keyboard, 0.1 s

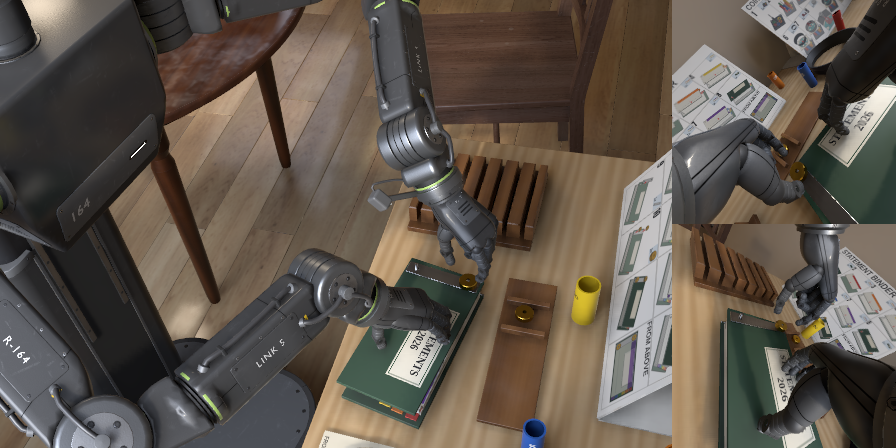R -8 864 602, 0 100 0, 95 0 30, 63, tips 14 3 104, 17 77 105, 3 80 105, -11 78 102, -23 79 90. L 78 832 684, -1 100 0, -73 -1 69, 22, tips 13 -15 104, 13 -64 105, 6 -36 62, -8 -34 55, -18 -32 50. Base. Camera 915, -9 72 68, 99 12 0

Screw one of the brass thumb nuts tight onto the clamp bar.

L> q2
